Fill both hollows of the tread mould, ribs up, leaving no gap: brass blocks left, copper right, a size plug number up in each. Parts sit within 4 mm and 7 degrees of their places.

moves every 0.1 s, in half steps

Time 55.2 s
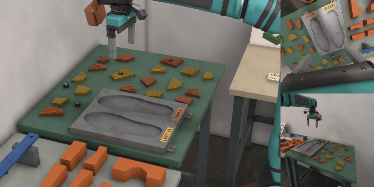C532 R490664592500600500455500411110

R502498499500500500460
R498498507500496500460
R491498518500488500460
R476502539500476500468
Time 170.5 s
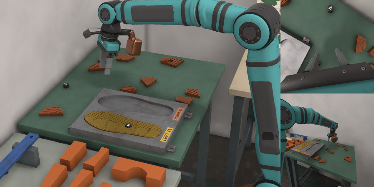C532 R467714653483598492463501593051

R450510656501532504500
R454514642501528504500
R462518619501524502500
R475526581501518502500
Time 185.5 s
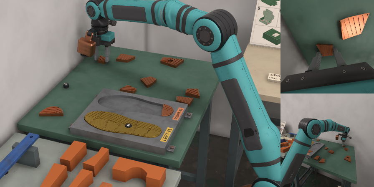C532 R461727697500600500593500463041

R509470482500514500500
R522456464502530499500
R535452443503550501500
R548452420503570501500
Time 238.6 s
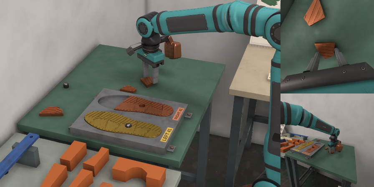C532 R513727655500600500439500579048

R499496498500498500490
R498484494500496500490
R495468491500488500500
R487450477501468502500
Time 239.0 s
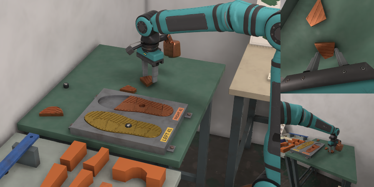C532 R512726655500600500437500578048

R475442462501446502500
R461442443500422500500
R449448432500404500500
R445458425500394500500
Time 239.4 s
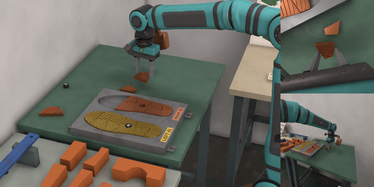C532 R506717646501600500409500542048

R443466424498390501500
R444472421498388501500
R444478421498386501500
R443482419499386503500
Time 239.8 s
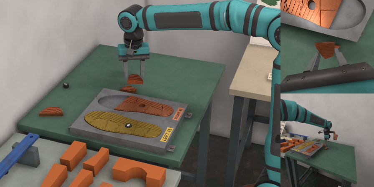C532 R496713633501600500402501479048

R442484420499386503500
R442490420498386501500
R445496423500388500500
R451502429500398500500
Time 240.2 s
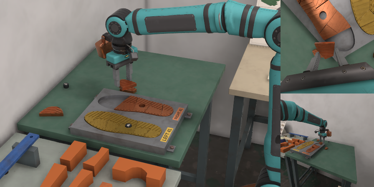C532 R487712620501600501435501424048

R458508440499414503500
R470520459498440501500
R484530476498466501500
R495532489
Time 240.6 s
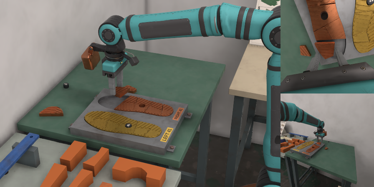C532 R482715614500600500463500407048

R499524496
R502512499500498500500
hold
hold
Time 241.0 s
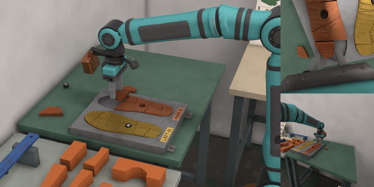C532 R482718613500600500464500407048

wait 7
R502498499
R502502499
R502506499
R502508499
R502510499
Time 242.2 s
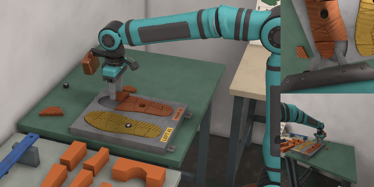C532 R482719613500600500464500407048

R502508499
R504508501
R505506503
R507506502
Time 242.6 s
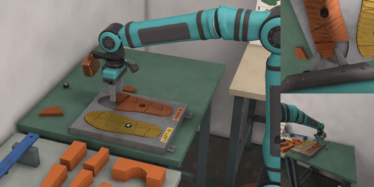C532 R482721614500600500464500407048

R505504503
R504502501
hold
hold
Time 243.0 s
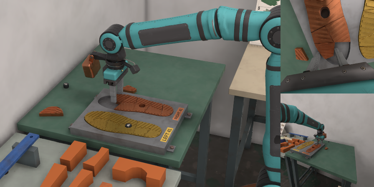C532 R482723614500600500464500407048

hold
R502498499500500500510
R502498499500500500507
R502496499
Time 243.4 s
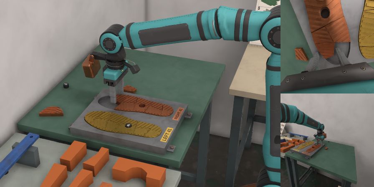C532 R482723614500600500464500407055

R502490499
R503482501
R504472505
R508466512500502500500
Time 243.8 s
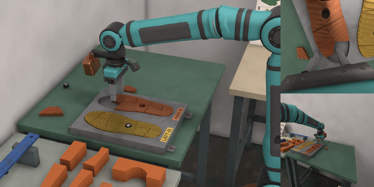C532 R483720614500600500464500407055

R518462530500506500500
R531464553501510502490
R544472581500514500500
R554486598500516500500
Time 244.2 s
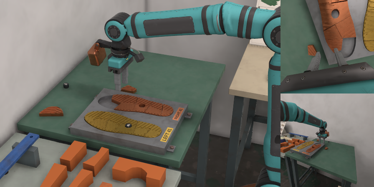C532 R487715623500600500459500409045

R551506597500516500500
R545524582500514500500
R531534551
R517538526
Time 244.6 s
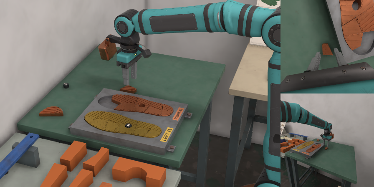C532 R494718636500600499453499412045

R507532508
R503524501
hold
R501504497
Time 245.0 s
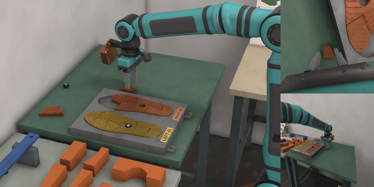C532 R494723637500600500453500412045

hold
hold
hold
R502510499
R502520499
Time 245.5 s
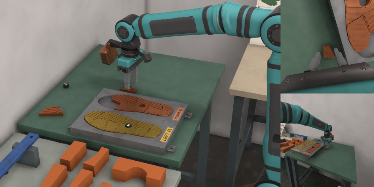C532 R494723637500600500453500412045

R502526499
R502522499
R501514497
R501506497500500500460
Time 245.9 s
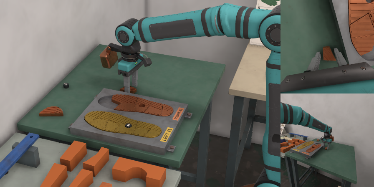C532 R494727637500600500453500412045

R499500498500500500460
R500498500500500500467
hold
R502494499
R501482496500502500500
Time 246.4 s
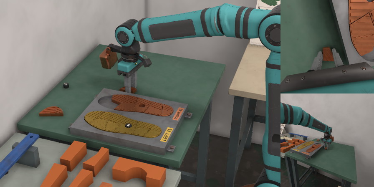C532 R494727637500600500453500412032

R499464490500508500500
R490442476501526502500
R483430459500546500500
R472430437500572500500
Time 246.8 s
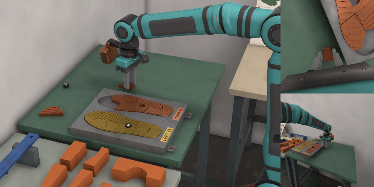C532 R493720634500600500443500418032

R464438419500592500500
R458452406500606500500
R455464403500612500500
R455478401500614500500
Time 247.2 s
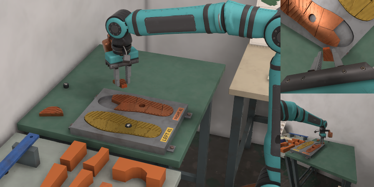C532 R486712620500600500408500461031

R455488403500612500500
R460500412500602500500
R466510425498586501500
R478526448498560501500
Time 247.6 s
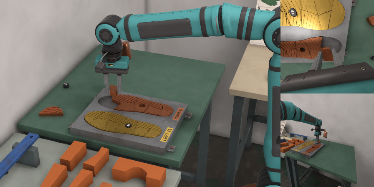C532 R479711605500600501402500519031

R489534470498534501500
R498534488
R501526496
R502514499500502500500
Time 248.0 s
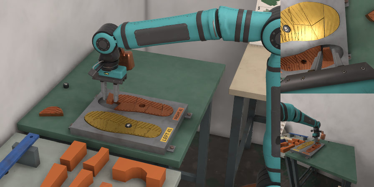C532 R478717601500600500406500534031

hold
hold
hold
hold
hold
R503496501
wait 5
R502496499
R501496496
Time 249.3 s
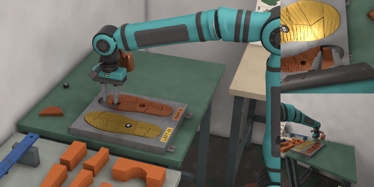C532 R478718601500600500406500534031

hold
R501498496
R502502499
R502506499
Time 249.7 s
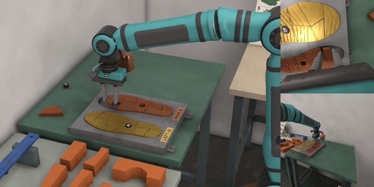C532 R477718601500600500406500534031

R502508499
R502510499
R504508499
R508506498
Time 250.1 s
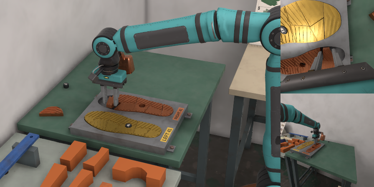C532 R477720601500600500406500534031

R511502495
R514500491
R512498492
hold
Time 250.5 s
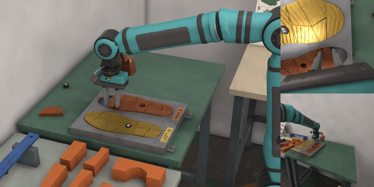C532 R479721600500600500406500534031

hold
hold
R503498501500500500510
R503498501501500502507
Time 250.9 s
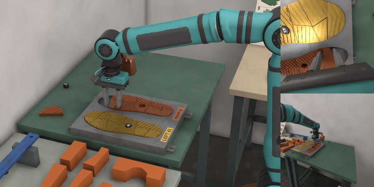C532 R479721600500600500406500534041

hold
hold
R502496499
R502490499
